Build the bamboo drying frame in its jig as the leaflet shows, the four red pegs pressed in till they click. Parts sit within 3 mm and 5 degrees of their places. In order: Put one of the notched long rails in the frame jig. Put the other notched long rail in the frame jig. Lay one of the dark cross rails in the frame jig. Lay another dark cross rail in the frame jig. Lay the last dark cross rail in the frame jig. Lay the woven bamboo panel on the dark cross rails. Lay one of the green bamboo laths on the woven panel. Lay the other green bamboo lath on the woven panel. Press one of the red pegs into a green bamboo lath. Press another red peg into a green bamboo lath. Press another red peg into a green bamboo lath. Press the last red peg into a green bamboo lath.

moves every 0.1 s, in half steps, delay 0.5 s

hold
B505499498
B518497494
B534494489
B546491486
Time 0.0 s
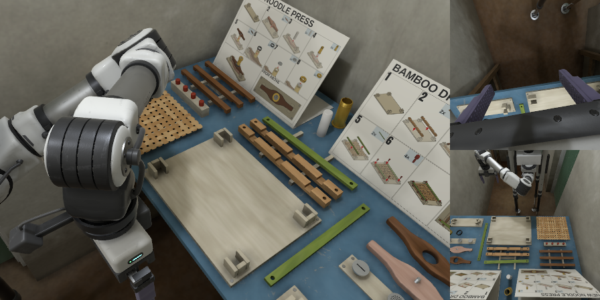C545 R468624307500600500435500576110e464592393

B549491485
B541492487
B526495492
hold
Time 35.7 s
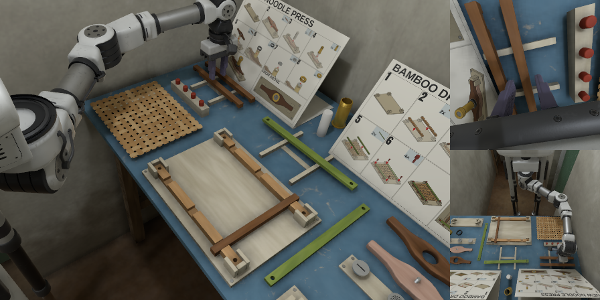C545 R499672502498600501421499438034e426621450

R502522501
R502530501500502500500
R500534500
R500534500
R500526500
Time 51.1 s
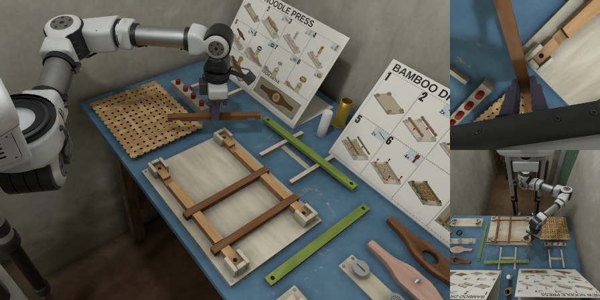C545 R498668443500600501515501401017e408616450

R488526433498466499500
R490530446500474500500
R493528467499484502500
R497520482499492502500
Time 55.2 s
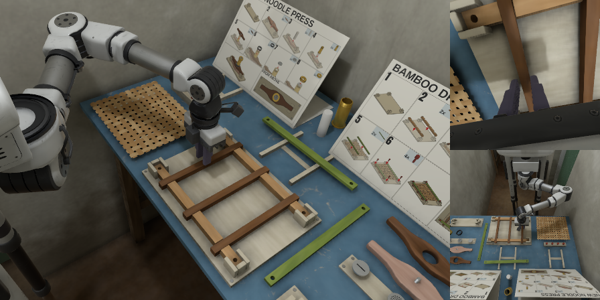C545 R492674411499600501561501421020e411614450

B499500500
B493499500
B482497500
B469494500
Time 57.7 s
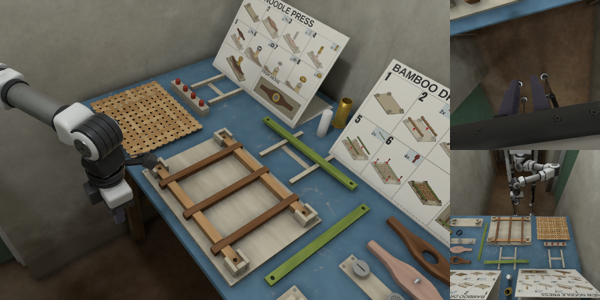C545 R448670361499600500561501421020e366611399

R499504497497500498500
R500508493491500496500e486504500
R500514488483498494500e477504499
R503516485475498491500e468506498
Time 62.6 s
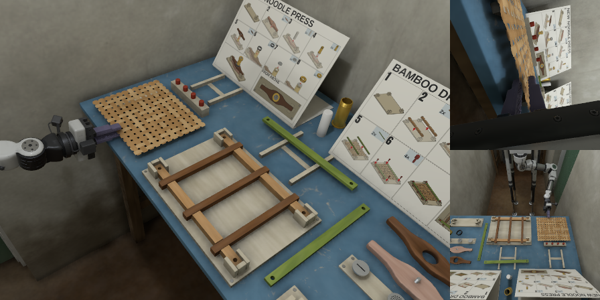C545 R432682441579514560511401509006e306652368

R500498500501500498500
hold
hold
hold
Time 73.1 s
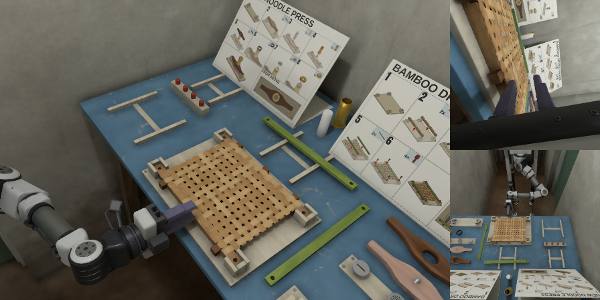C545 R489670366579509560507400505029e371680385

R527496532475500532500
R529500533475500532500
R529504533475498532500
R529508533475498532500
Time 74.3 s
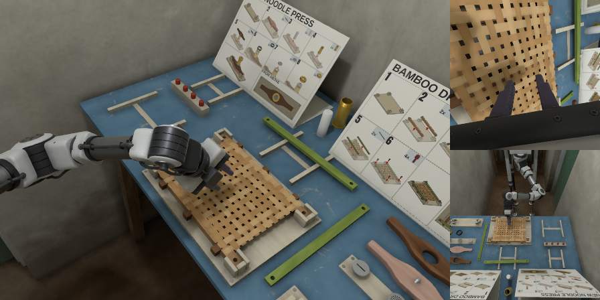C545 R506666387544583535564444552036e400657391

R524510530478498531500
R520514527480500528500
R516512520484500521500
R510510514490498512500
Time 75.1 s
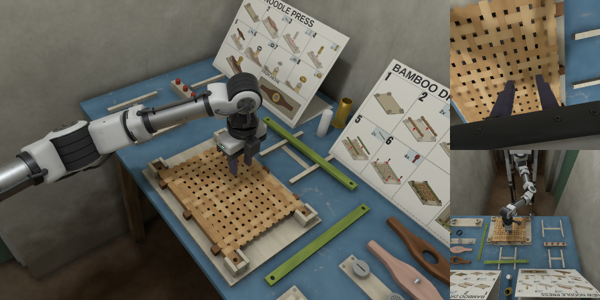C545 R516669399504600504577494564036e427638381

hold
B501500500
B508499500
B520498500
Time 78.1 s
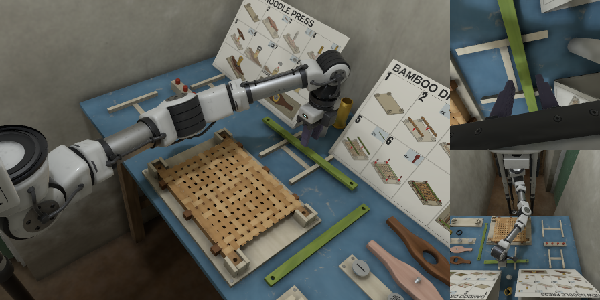C545 R565674430499600501577500564036e480635407

hold
hold
R500500500500500500464
hold
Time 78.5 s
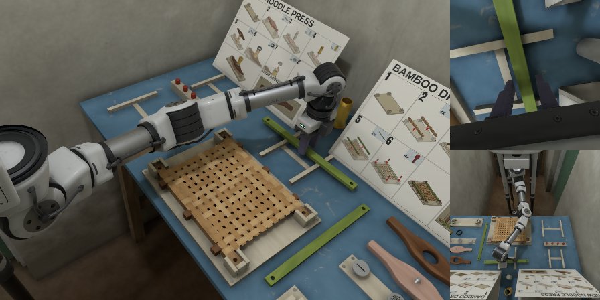C545 R565681430499600501577500564036e479640407

hold
hold
hold
hold
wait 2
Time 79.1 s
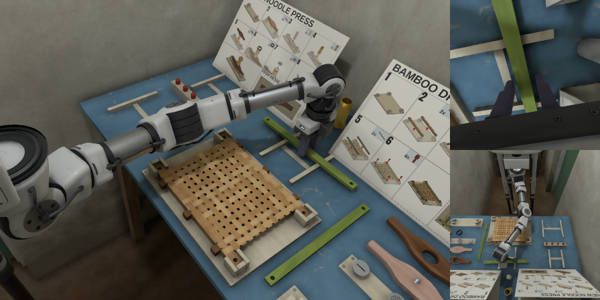C545 R565682430499600501577500564031e479641407

R500492500
R499480497
R494462494
R486450489
R466444476498502499500e465488532
R447448461e440484549
R426460445497504501500e416480560
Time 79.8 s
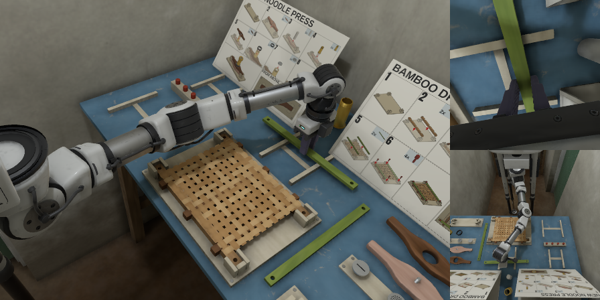C545 R565682430499600501577500564021e479641407

R413476435e407478559
R406492428496504500500e402476556
R406502428e406470547
R415512436e417460537
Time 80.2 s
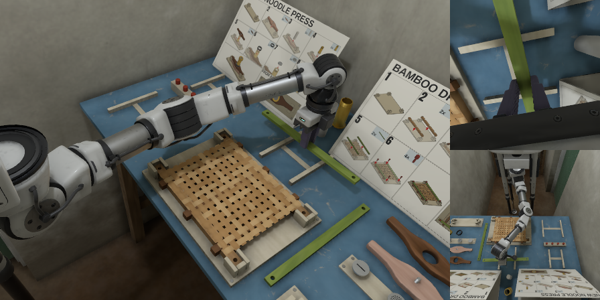C545 R562673428500600501577499564021e476638410

R431520449496502502500
R455526466
R477520480497502501500e476488508
R491512492
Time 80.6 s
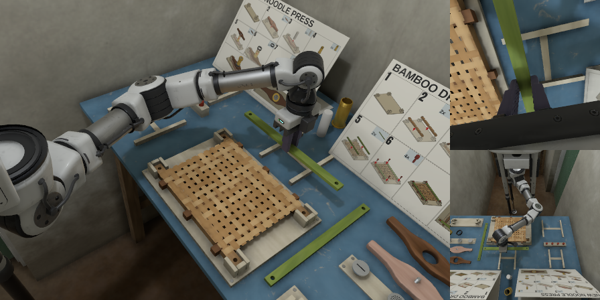C545 R546667415501600501578499562021e458634422

hold
hold
hold
hold
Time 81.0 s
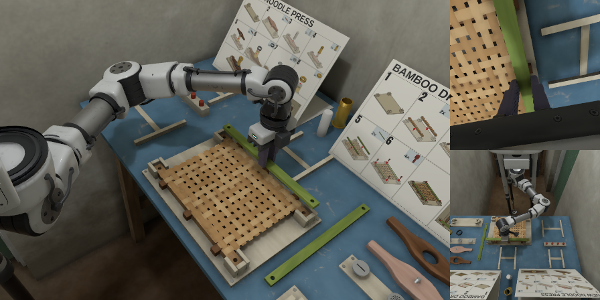C545 R532671405501600499579500561021e445631427

R499500502
R500504504
R500508504
R498510503
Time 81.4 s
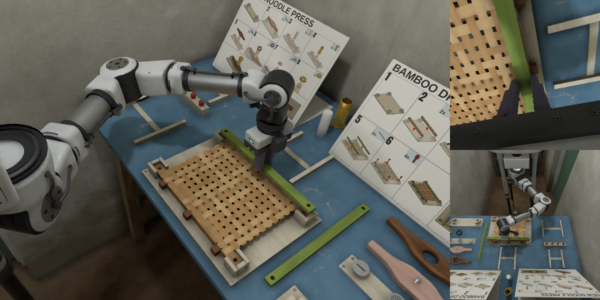C545 R531672404501600498579500561021e443628427

R499512502
R499512502
R498510503
R495506504
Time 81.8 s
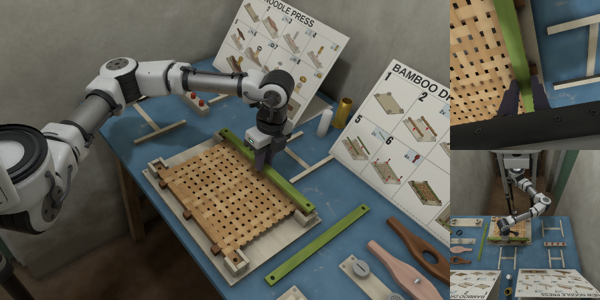C545 R531673404501600498579500561021e443629428

R497506505
R497506505502500501500
R499506502503500502500
R500508500503500502500
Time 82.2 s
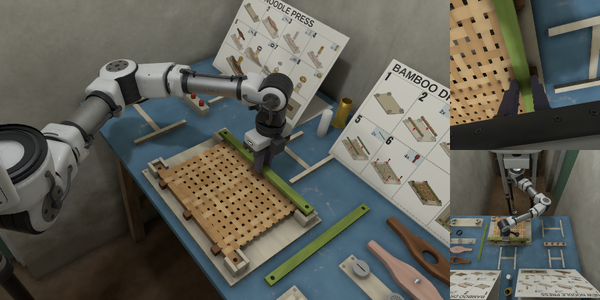C545 R530675405501600499579500561021e443630428

R500506500503500502500
hold
R500502500
hold
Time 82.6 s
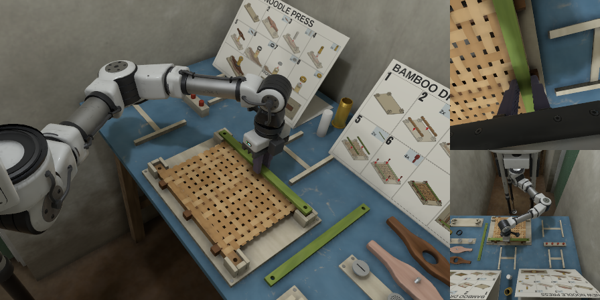C545 R530676405500600499579500561021e442631428

hold
R500502500500500500515
hold
hold
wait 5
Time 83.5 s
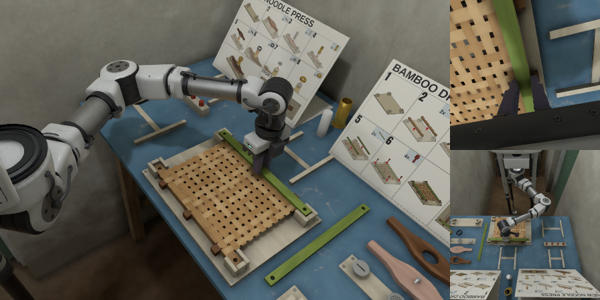C545 R530677405500600501579500561021e443631428

R500492500
R500484500
R502470497500502500500
R504462493500506500500
R511458486500516500500e515474495
R517464478500524500500e524474492
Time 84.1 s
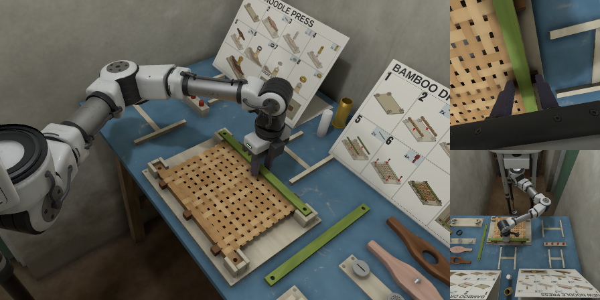C545 R530677405499600501579500561036e443631428

R522476469500532500500e534480488
R525488464500536500500
R530492460500538500500
R530498460500538500500
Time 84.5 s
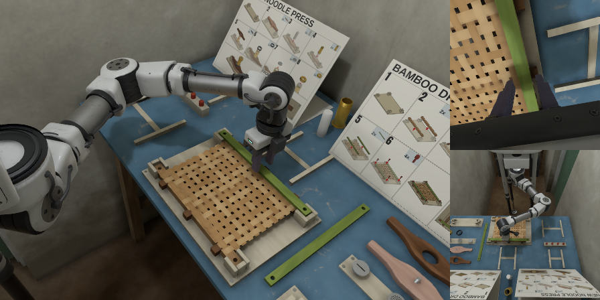C545 R530672405500600501580500560036e444628427

R530500457500540500500
R530502457500540500500
R530500457500538500500e535494482
R530500460500538500500
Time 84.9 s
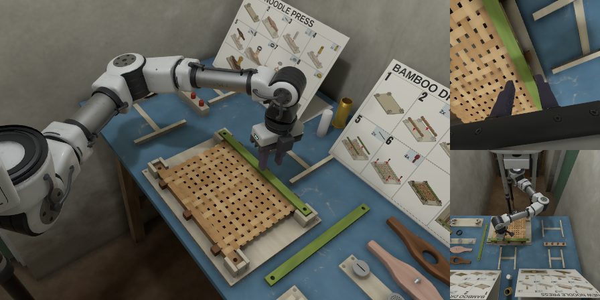C545 R534666399499600501591500542036e449624425

R530500460500538500500
R530500460500538500500
R530500457500538500500
R530500457499540497500
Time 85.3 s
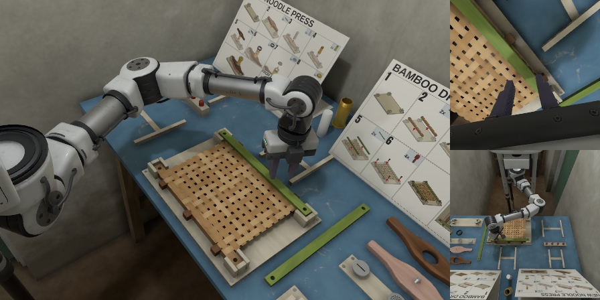C545 R541666391499600501599501515036e457625422

R530500457499540497500e534492477
R529500459500538500500
R529502459500538500500
R529508459500538500500
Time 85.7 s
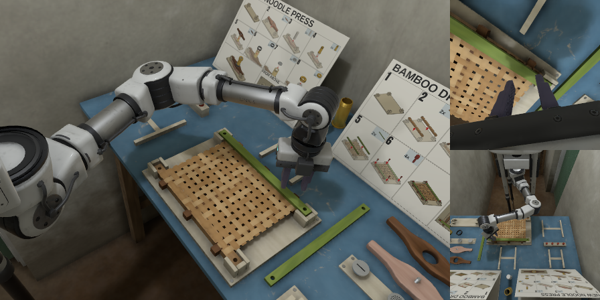C545 R547666383499600501599501489036e465624418

R529514462500538500500
R527518462500538500500
R525522464500538500500
R524524466500536500500
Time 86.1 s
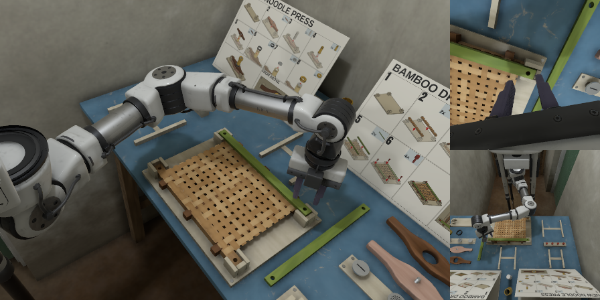C545 R552666375500600501594500465036e472623413

R521526471500530500500e520506480
R517528478499524497500
R510524488499514497500
R504520493500506500500
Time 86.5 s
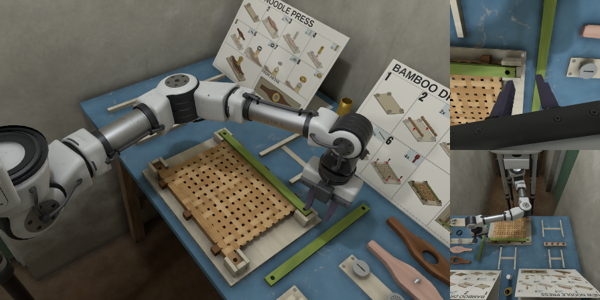C545 R559668366499600501579501439036e479625407

R501510498
hold
R500500500
hold
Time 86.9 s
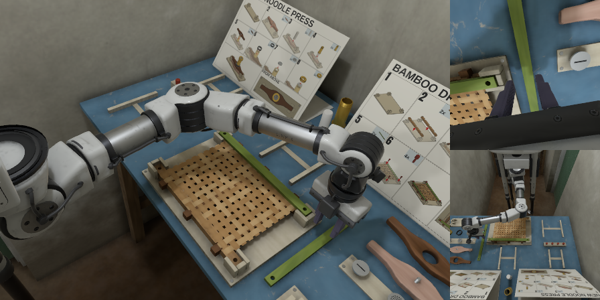C545 R563674360499600501564501423036e484626403

hold
R500506500
R500512500
R500522500
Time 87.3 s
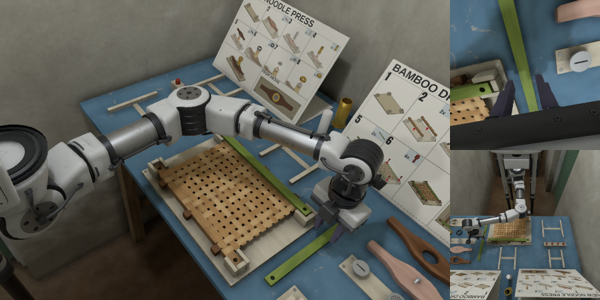C545 R563676360499600501561501421036e485628402

R500530500
R500534500
R500532500
R500526500
R500516500
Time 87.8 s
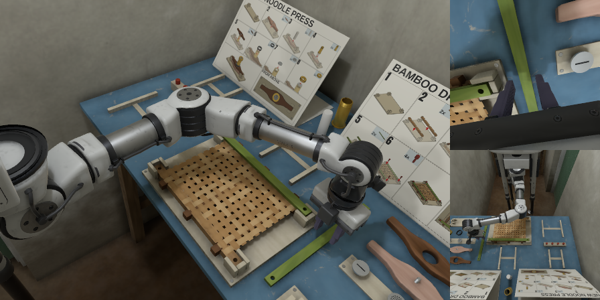C545 R563677359499600501562501421036e485629402

R500508500
hold
hold
R500500500500500500464
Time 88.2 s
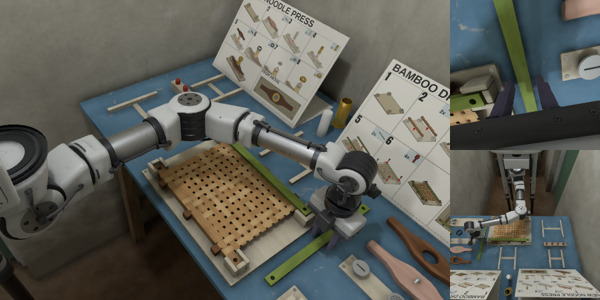C545 R563684359499600501561501421036e484632403

hold
hold
hold
hold
hold
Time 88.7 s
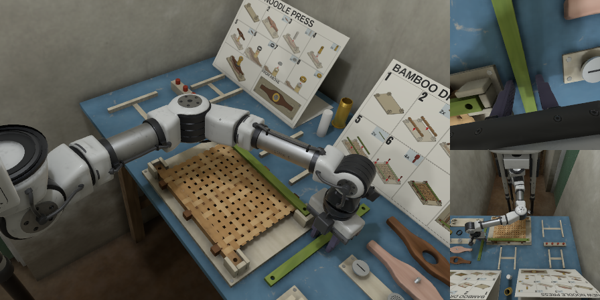C545 R563686359499600501561501421036e484633403

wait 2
R500490500
R500476500e499480502
R500456500
R499440502500498500500
R492432502500494500500
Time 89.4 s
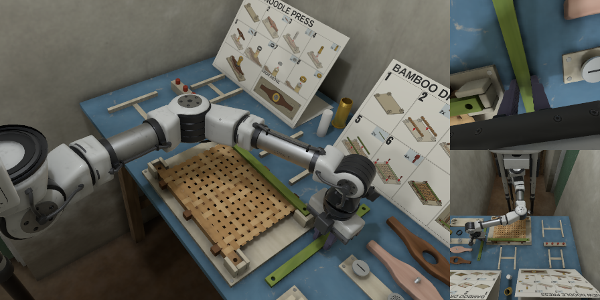C545 R563686359499600501561501421021e484633403

R479432503500486500500
R463446505500476500500
R451462509499468502500e465480532
R440480512499464502500
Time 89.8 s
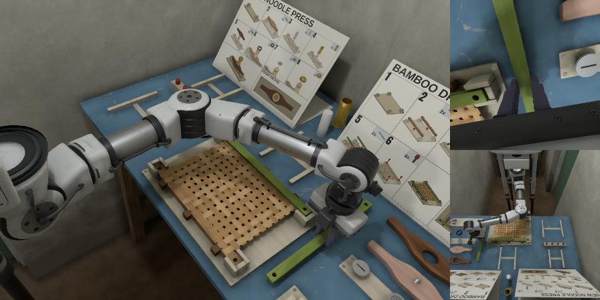C545 R563680359499600501562501421021e484630403

R435490513499462502500
R432498513499460502500
R432498513497460501500e450498537
R433498512497460501500e443474537
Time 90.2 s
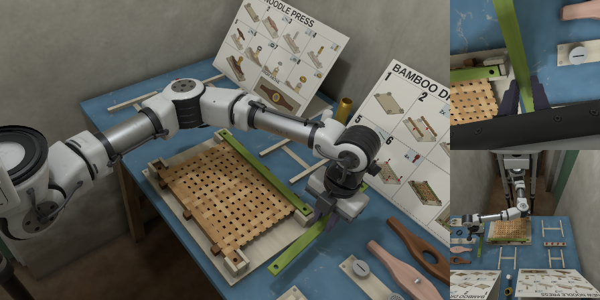C545 R558668360500600501571501429021e482625405

R431500511499460502500e439468537
R430498512499460502500e442476532
R430500512499460502500e443492530
R432500513499460502500e441496529
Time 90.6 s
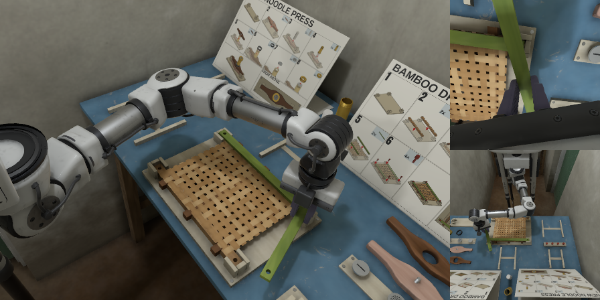C545 R545666363500600500587500451021e473624412

R432500513499460502500
R432500513499460502500
R433500512499460502500
R433500512500460500500
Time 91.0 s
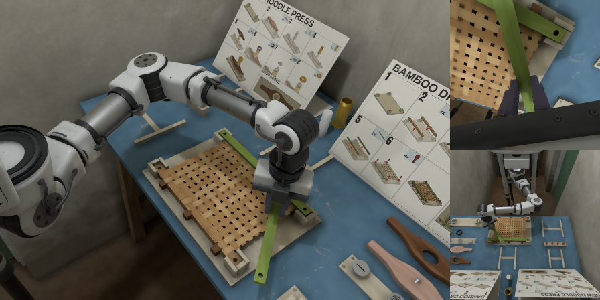C545 R531666365500600499597500477021e461620420

R432500513500460500500e430496520
R432500513497460501500e428492516
R433502512497460501500
R433506512499460502500
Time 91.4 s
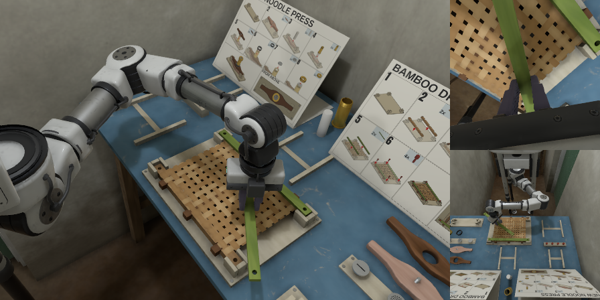C545 R517666368500600499600500506021e449619425

R436514511499462502500
R446520510499468502500
R458526506499474502500
R473524504500482500500
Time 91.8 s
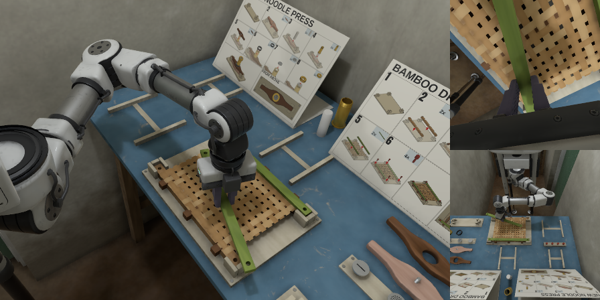C545 R504666370501600498594500534021e436619429

R486518503500490500500
hold
hold
R500500500
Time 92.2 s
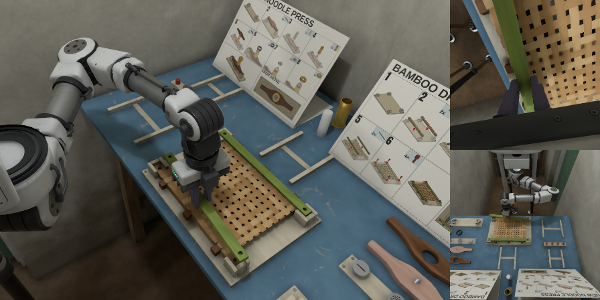C545 R493668372502600498584500554021e422620430

hold
hold
R500502500
R499504502
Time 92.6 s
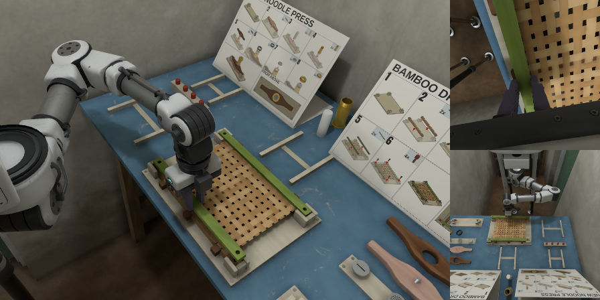C545 R489672372501600498579500561021e418621431

R499508502
R499510502
R499512502
R499512502
R498510503
R497506505
R497504505502500501500
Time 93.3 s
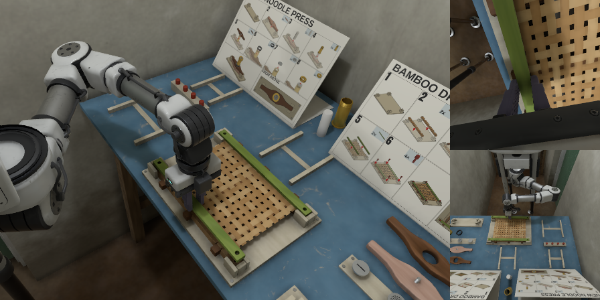C545 R489673373501600498579500561021e417622431

R498506503503500502500e503488499
R499508502505500503500
R500508500
R500506500503500502500
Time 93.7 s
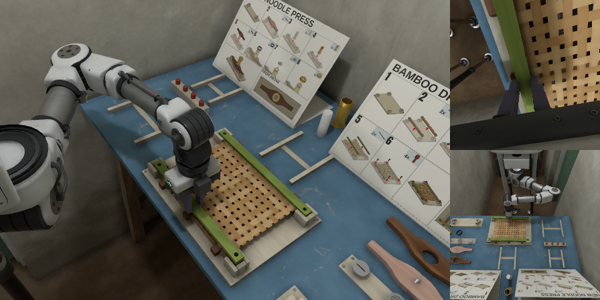C545 R488675373501600498579500561021e417623431

hold
hold
R500500500500500500500
hold
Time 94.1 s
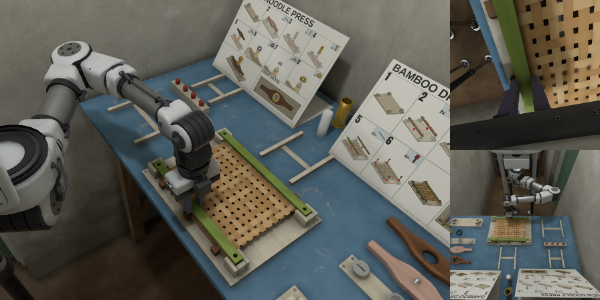C545 R488677374500600500579500561021e417622431

hold
hold
R500500500500500500515
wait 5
R500494500
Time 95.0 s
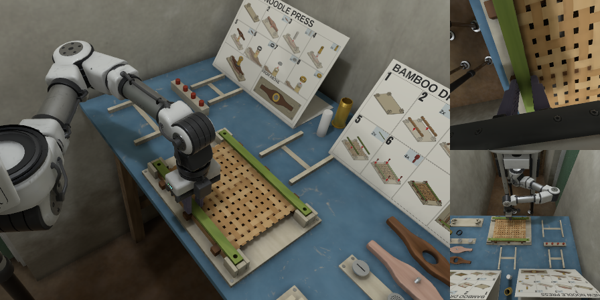C545 R488677374500600501579500561021e418622431

R500486500500500500497
R498470506
R499458516
R500452538
R500456559
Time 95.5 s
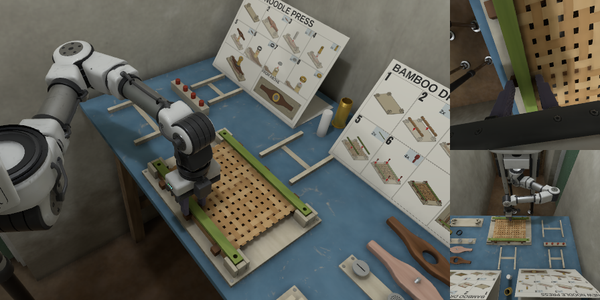C545 R488677374500600501579500561036e418622431

R502468582e450494496
R501480598e449498494
R502490608
R501496610
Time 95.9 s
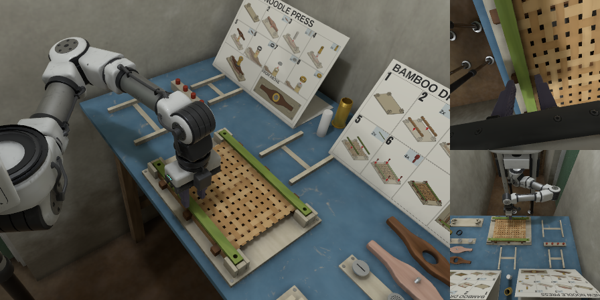C545 R488670376500600501579500561033e417620430

R500500612
R500500612e474506495
R500500612e479500496
R501500613
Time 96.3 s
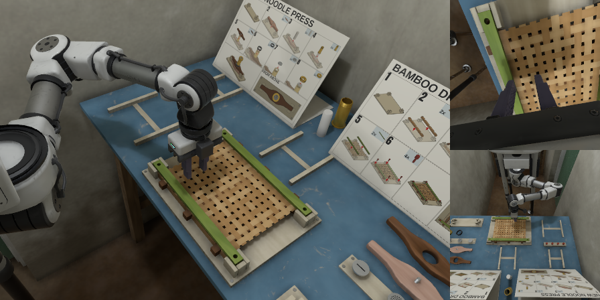C545 R488664390500600500579500561033e408618430

R501500613
R503500611
R503500611e511498502
R503502611e515494503
